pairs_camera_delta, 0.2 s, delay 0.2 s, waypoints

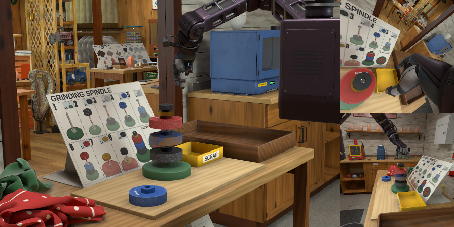R 30 -92 1575, 1 99 16, -22 -16 96, 39, tips 13 4 105, 13 75 105, 5 37 63, -8 34 56, -18 33 50. Base. Camera 1325, -2 -99 -17

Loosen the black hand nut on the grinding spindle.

position x=-18 y=+11 z=-14 rotation rx=+0.4 ry=+16.8 rz=+2.8 grip=-1 thumb thumb_x=+0 thumb_y=+0 thumb_z=+0 index index_x=+0 index_y=-1 index_z=+0 middle middle_x=+0 middle_y=+0 middle_z=+0 ring ring_x=+0 ring_y=+0 ring_z=+0 little little_x=+0 little_y=+0 little_z=+0 | base forward=+1 left=+1 turn_left=+0.0
